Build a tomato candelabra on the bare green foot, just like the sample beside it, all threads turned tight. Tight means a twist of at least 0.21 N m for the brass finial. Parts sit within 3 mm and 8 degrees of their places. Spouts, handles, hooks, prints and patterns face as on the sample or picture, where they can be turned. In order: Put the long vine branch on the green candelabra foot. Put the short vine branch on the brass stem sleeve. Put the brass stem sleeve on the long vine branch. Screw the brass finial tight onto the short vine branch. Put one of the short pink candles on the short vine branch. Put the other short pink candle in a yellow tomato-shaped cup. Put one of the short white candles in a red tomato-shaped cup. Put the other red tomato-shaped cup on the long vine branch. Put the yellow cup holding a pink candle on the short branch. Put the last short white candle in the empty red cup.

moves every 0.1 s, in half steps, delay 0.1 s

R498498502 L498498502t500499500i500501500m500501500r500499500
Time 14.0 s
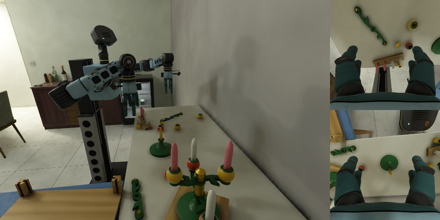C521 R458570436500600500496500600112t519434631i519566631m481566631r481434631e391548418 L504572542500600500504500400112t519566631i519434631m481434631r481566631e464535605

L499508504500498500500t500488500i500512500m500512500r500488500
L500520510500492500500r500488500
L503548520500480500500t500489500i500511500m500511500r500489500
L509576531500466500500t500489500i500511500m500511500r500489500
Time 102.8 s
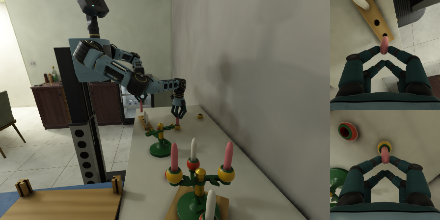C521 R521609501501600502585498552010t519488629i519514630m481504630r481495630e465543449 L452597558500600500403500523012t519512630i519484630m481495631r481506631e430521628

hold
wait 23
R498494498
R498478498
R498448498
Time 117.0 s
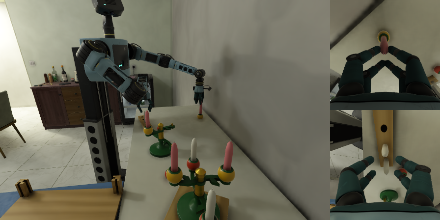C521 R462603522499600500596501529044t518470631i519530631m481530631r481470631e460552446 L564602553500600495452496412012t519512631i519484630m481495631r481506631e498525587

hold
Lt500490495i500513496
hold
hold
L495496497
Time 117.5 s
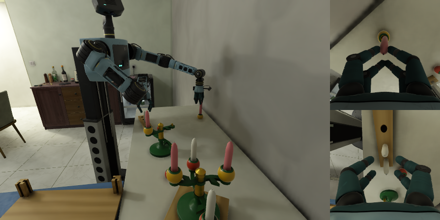C521 R462603522499600500596501529044t518470631i519530631m481530631r481470631e460552446 L564602553500600495452496412012t519511630i519483631m481495631r481506631e498525588

Lt500492497i500516494
hold
hold
R496514501502502498500t500505500i500496500m500495500r500505500 L497498496504500497500
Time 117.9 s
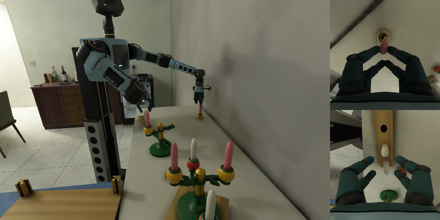C521 R462603522499600500596501529044t518470631i519530631m481530631r481470631e460552446 L564602553500600495452496412012t519511630i519483631m481495631r481506631e498525588

R496532501 L495498495509500494500
R496544501t500505500i500496500m500495500 L495498493515502491500
R496544499t500505500i500496500m500495500r500505500e496506499 L493496493517500491500
R498530498t500505500i500496500m500495500r500505500 L495496495515500493500
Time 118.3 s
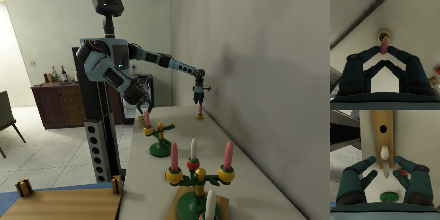C521 R462608523500600500596500528036t518474631i519527631m481526631r481474631e459554446 L564602552502600499452501412012t519511630i519483631m481495631r481506631e498525588

Rt500505500i500496500m500495500r500505500 L495496497512500496500
Rt500505500i500496500m500495500r500505500
Rt500505500i500496500m500495500r500505500
R498500498t500504500i500496500m500495500r500505500
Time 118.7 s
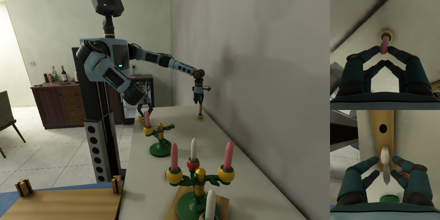C521 R462612522500600500596500528026t518481631i519522631m481520631r481480631e459554446 L564602552505600507452509413012t519511630i519483631m481495631r481506631e498524587

Rt500505500i500496500m500495500r500505500
Rt500504500i500496500m500495500r500505500
Rt500505500i500496500m500495500r500505500
Rt500499500i500501500m500495500r500505500
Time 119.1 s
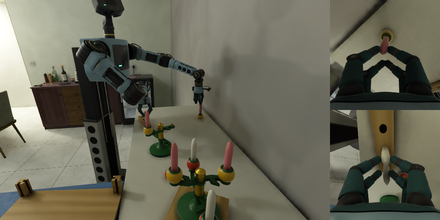C521 R462612522500600500596500528016t518486631i519518631m481514631r481485631e459554446 L563602552505600507452509413012t519511630i519483631m481495631r481506631e498524587

Rt500499500m500495500r500505500
Rm500495500r500505500
Rm500495500r500505500
Rm500495500r500505500
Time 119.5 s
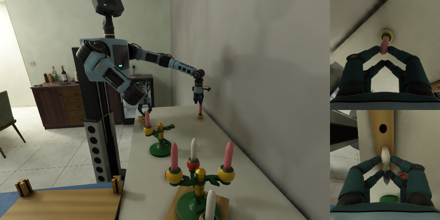C521 R462612522500600500596500528017t518485631i519519631m481509631r481491631e459554446 L563602552505600507452509413012t519511630i519483631m481495631r481506631e498524587

Rt500504499i500494499m500495498r500504498
Rt500509496i500488496m500489494r500510494
R498496498t500501500i500501500m500498499r500501499
R498484498t500503499i500495498m500493497r500507497
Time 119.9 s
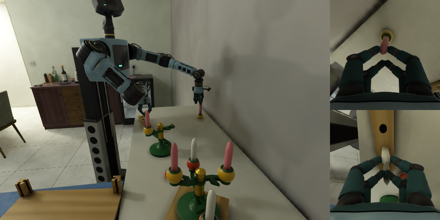C521 R462612522500600500596500528013t518488630i519517631m481506631r481494630e459554446 L563602552505600507452509413012t519511630i519483631m481495631r481506631e498524587

R498464498t500507497i500488496m500487494r500513494
R498432498t500510496i500484494m500483492r500517492
R498400498
R499378494e537456502
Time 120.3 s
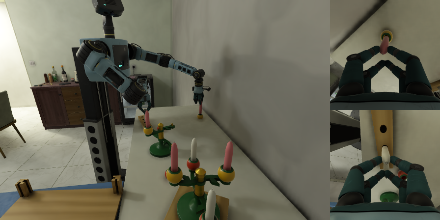C521 R462604522500600501596500528012t518488630i519517630m481505631r481494630e460553446 L563602552505600507452509413012t519511630i519483631m481495631r481506631e498524587

R502368486e554428497
R509372466e565400475
R515382443e561384450
R523406415e537394417
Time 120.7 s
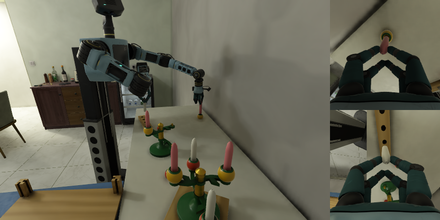C521 R463582519501600501596499528012t518488630i519517630m481505631r481494631e468543445 L563602552505600507452509413012t519511630i519483631m481495631r481506631e498524587

R527428392e507420393 L497498496
R532454377 Le503494493
R535472369
R537484366
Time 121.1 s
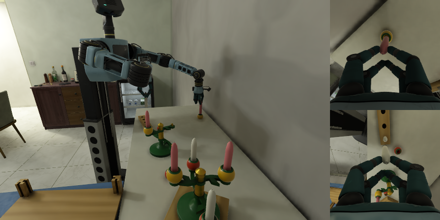C521 R468571501501600501596499528012t518488630i519517630m481505631r481494631e471528428 L563602552505600507452509413012t519511630i519483631m481495631r481506631e498524587

R537488366
R539488366
R539488366 Lt500493497i500516493
R539488366
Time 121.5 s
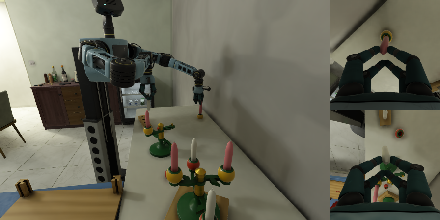C521 R475568479500600501596500528012t518488630i519517630m481505631r481494631e458523407 L563602552505600507452509413012t519511630i519483631m481495631r481506631e498523587

R539488366
R538488364
R539490366
R537490366
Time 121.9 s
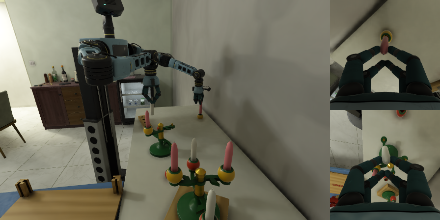C521 R482566456500600501596500528012t518488630i519517630m481505631r481494631e442518393 L563602552505600507452509413012t519512630i519484630m481495631r481506631e498523587

R537490366
R537488366
R539488366
R539488366
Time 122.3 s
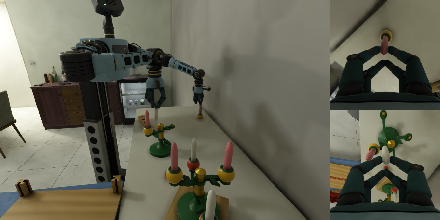C521 R489565433500600501596500528012t518488630i519517630m481505631r481494631e428514387 L563602552505600507452509413012t519512630i519484630m481495631r481506631e498523587

R539488366
R539490368e487488496
R534494377e498488498
R524496411
